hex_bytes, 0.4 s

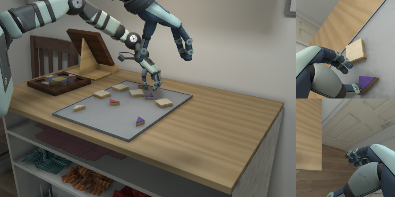R 31 163 634, 0 100 0, 96 0 29, 81, tips 13 -10 103, 18 89 104, 3 90 105, -11 90 102. L 12 434 1183, -1 100 0, -84 -1 55, 30, tips 13 -18 105, 20 -61 105, 5 -60 106, -8 -34 55. Base. Camera 499, 0 38 92, 100 0 0

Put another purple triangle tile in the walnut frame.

8158068008027FC8000008008008008008008008008008008008008007F7809808802804800A1B8008008008008008008008008008008008007EE816804
